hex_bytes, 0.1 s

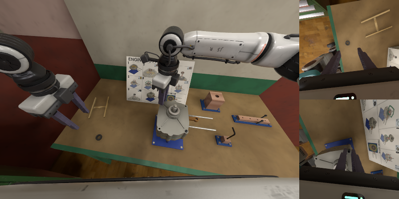R 61 371 296, 0 100 -1, 52 0 85, 16. L -277 354 193, 0 100 0, 15 0 99, 62. Base. Camera 550, 0 77 63, 100 0 0

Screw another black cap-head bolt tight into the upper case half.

800800800800800800FF2800800800800800800847800800800
